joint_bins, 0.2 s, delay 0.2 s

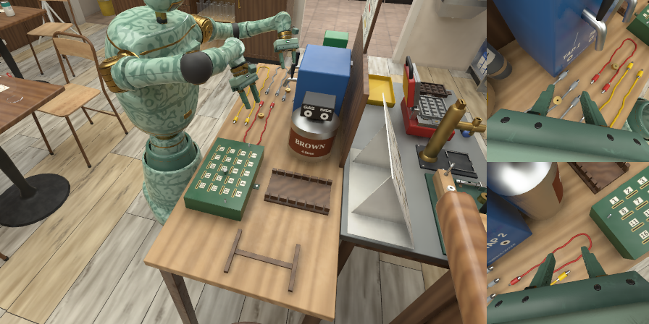R joints 118 1 -100 107 -137 107 85, 458 42 157, 46 -9 -88, -22 -98 -2, 50. L joints 6 69 24 106 -112 97 -67, 469 433 151, 41 -47 -78, -74 -67 1, 50. Torso joints 245. Base. Camera 859 -847 769, -32 64 -69, 89 45 0

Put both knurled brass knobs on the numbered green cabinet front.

125 107 124 113 121 114 116 117 127 120 122 124 123 123 123 117 127 128 128 128
